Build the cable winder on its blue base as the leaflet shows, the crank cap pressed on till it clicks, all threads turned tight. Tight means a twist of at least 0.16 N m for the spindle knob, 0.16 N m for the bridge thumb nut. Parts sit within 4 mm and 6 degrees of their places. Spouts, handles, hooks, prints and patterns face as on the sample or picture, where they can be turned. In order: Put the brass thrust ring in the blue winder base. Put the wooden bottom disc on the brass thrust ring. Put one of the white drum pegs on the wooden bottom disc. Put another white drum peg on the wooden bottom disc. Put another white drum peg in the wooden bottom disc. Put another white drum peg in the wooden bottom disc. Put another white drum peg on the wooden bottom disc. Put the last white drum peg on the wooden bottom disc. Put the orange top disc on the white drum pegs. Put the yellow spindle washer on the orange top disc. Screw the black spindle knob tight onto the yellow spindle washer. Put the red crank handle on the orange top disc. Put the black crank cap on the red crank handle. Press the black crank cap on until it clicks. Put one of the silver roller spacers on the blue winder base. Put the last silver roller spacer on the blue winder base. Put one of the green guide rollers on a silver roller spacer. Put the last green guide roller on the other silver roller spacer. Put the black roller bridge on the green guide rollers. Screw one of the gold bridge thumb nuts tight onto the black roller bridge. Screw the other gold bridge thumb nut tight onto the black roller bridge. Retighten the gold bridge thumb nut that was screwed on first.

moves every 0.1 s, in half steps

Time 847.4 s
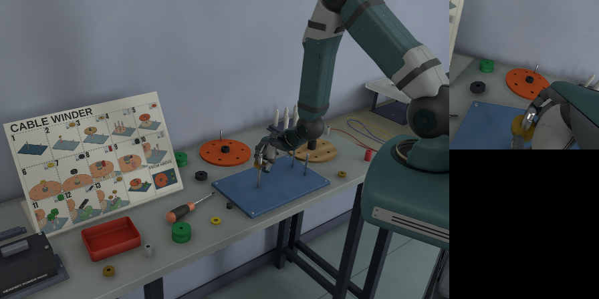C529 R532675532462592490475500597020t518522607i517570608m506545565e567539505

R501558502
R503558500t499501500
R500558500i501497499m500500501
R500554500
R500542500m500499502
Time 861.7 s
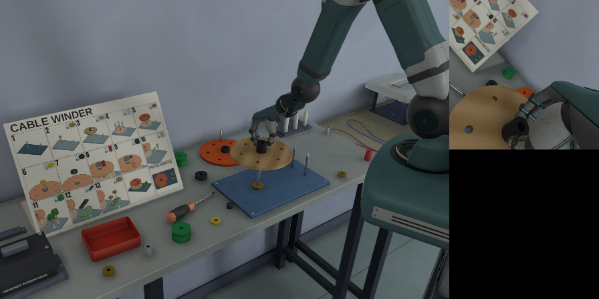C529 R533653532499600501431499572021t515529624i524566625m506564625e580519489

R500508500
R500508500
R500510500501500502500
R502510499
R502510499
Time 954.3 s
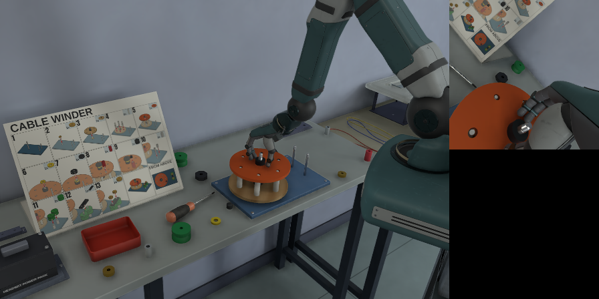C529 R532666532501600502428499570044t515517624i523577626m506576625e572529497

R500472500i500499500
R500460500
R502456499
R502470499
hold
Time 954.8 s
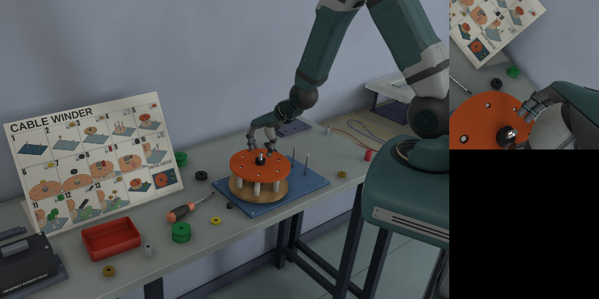C529 R533657532501600502428499570043t515517624i523576626m506576625e577522492

hold
hold
Ri500501500
Rt500497501i500505501m500496498
Rt499488502i497514502m499480487
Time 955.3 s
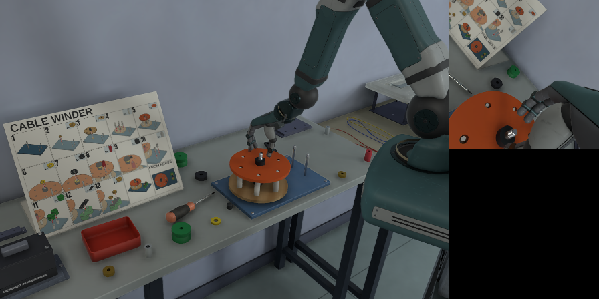C529 R532657532501600502428499570046t515515625i523579626m506573624e577522492

Rt500478500i495521500m499473471
Rt500476498i494523497m500474458
Rt500482497i494516496m501487465
Rt500490498m501495483
Rm501499493
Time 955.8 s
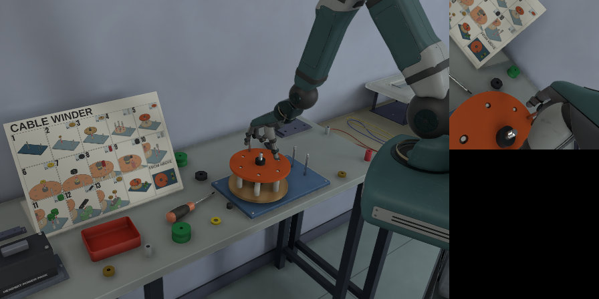C529 R532657532501600502428499570071t515488623i515606624m506543578e577522492

Rm500500496
hold
R495496494500498500500t500511501i500483500
R484488482500494500500t500516501i500481498
R472484464500490500500t500515499i500484494
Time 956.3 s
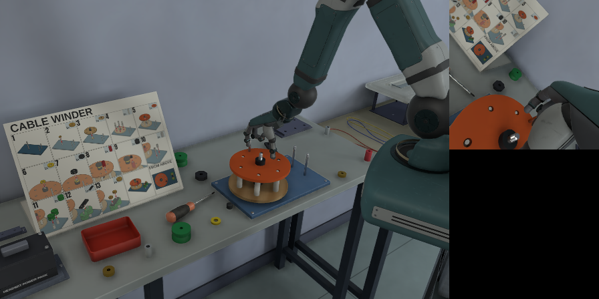C529 R530656529501600502426499568051t515500624i515588623m506543574e577521490

R460486447500484500500t500511494i501486484
R447492432499480498500t501511486i501489486
R437494420497476500500t501510485i501492491
R432502414498474501500t501510488i500498497
R433516412498474501500t500505494i500498499
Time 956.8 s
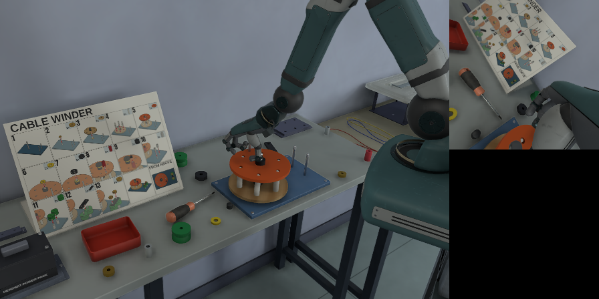C529 R517654512501600501415500553028t516516609i516575608m506543574e572520482

R437536417498476501500i500499500
R442560426498480501500t500501499i500499500
R451580437498484501500t500504499i500496499m500500498
R462592449498486501500t500501500i500499500m501500500
R473592462498490501500i500501500m500500501
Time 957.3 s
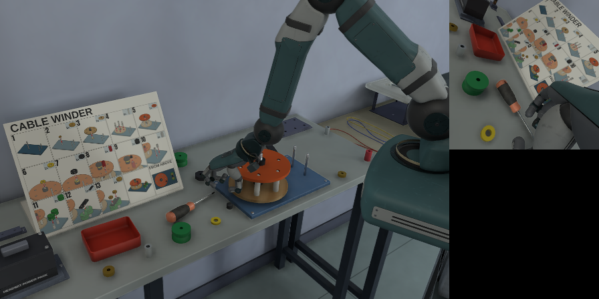C529 R503674494500600500407500536022t516520606i517572607m506543574e554534479

R484586475m500500501
R491570487498498501500
R496550493
R497532497
R500518500
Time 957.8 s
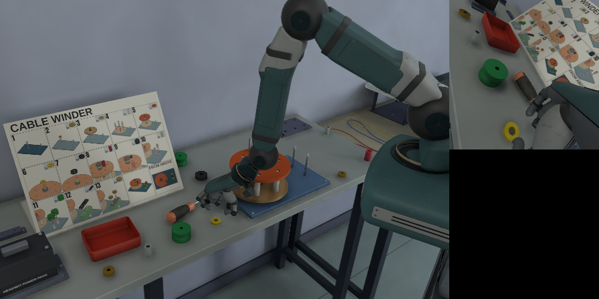C529 R501688492500600500406500535024t516520606i517574607m506543574e543548480

R500508500
hold
hold
hold
R497516503
R493532504
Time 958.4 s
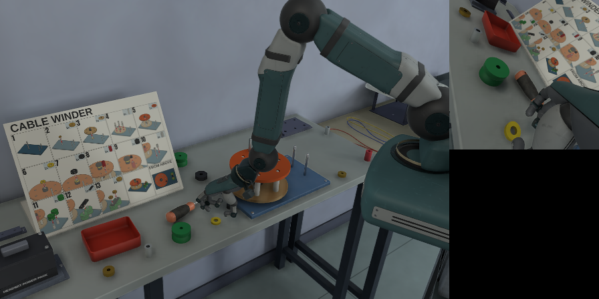C529 R501690492500600500406500535024t516520606i517574607m506543574e542550481

R493536504
R497530503501498502500
R503520500
R503512500
R500506500500500500500
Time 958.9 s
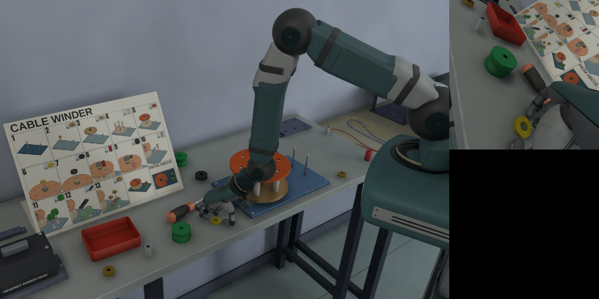C529 R500697492499600500406499534024t516520606i517574607m506543574e539557482

hold
Ri500500501
hold
Rt500504500i500496501
Ri500496501
Rt501504500i501495500
Rt501503500i501495500
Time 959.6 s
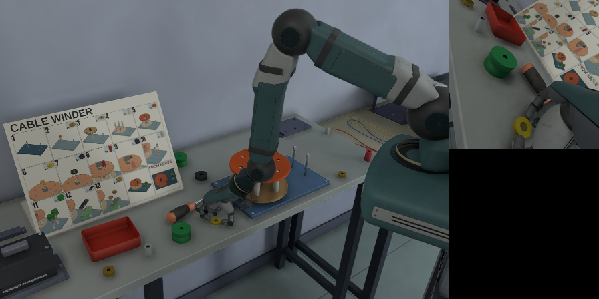C529 R500697492499600500406499534018t516523606i517570607m506543574e539557482

Rt501503500i501495500
Ri500496501
Rt500503501i500496501
Rt500499500i500499500m500500499
Rt500501499i500498499m500500497
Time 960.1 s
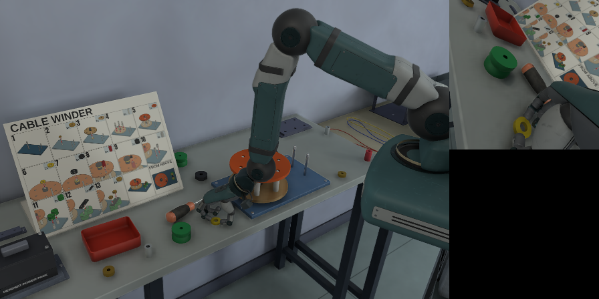C529 R500697492499600500406499534014t517525606i518565608m506543574e539557482

hold
Rt500504499i500496499m500500497
Rm500500497
Rm500500497
Rm500500497
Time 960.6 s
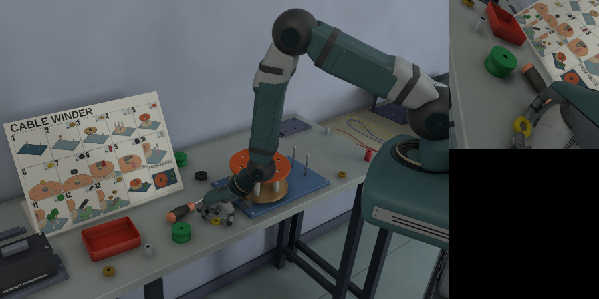C529 R500697492499600500406499534013t517526606i517565608m506544569e539557482

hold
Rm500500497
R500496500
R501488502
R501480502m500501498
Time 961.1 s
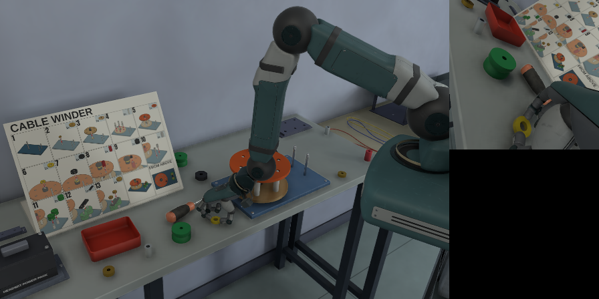C529 R500695492500600500406499534012t518527606i517566608m506544565e540556482

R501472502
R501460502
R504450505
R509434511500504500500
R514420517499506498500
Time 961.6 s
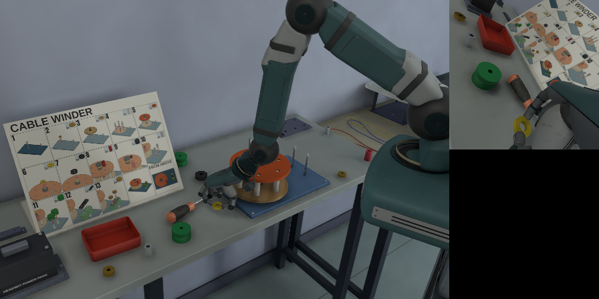C529 R501682494499600500407499536012t517528606i518564608m506545564e545545480

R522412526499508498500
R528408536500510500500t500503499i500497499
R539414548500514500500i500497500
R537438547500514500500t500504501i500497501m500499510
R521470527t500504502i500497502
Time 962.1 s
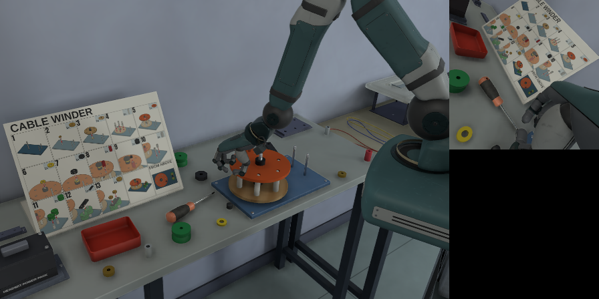C529 R509661503499600500411499546004t517532606i518559607m506543569e562526480

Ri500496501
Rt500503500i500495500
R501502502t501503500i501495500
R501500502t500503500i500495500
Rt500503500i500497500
